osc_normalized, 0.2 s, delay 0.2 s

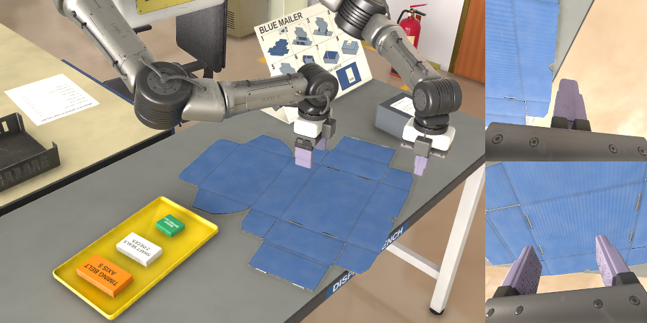R 475 90 966, 0 0 -100, -37 93 0, 70. L 664 243 960, 0 0 -100, 94 34 0, 0. Base. Camera 1162 -639 1648, -65 50 -58, 62 78 -2

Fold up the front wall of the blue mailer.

[0.000, 0.003, -0.119, 0.000, 0.000, 0.000, -0.49, -0.002, -0.002, -0.117, 0.000, 0.000, 0.000, 1.00, 0.000, 0.000, 0.000]
